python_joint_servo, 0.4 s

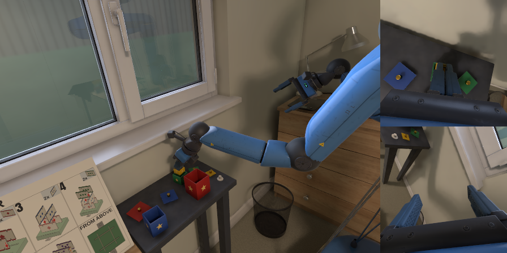R joints -31 0 135 3 -80 116, 478 35 262, 68 46 -57, 69 -11 72, 94. L joints 32 20 82 8 -69 166, 608 509 78, 54 18 -82, 32 -95 0, 6. Torso joints 651. Base. Camera -62 825 593, 78 -46 -42, -55 -83 -11
right.servo_j([-0.537, 0.000, 2.356, 0.053, -1.396, 2.025])
right.gripper.move(0.094)
left.servo_j([0.557, 0.357, 1.436, 0.143, -1.205, 2.902])
left.gripper.move(0.006)
torso.move(0.651)
base.move(0.000, 0.000, 0.000)

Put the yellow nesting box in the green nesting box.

left.servo_j([0.558, 0.351, 1.368, 0.148, -1.131, 2.889])
left.gripper.move(0.010)
